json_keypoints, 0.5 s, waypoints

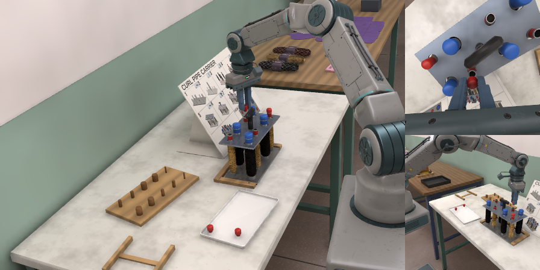R 525 -430 200, 0 0 -100, 58 82 0, 16. Base. Camera 62 1058 906, 35 -82 -46, -94 -34 -10
{"arm": {"points": [524.5, -429.6, 320.5, 514.5, -444.5, 200.4, 535.4, -414.8, 200.5]}, "base": [0.0, 0.0, 0.000]}

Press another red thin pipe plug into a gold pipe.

{"arm": {"points": [524.0, -428.7, 293.0, 518.8, -437.5, 173.0, 530.4, -420.9, 173.0]}, "base": [0.0, 0.0, -0.001]}
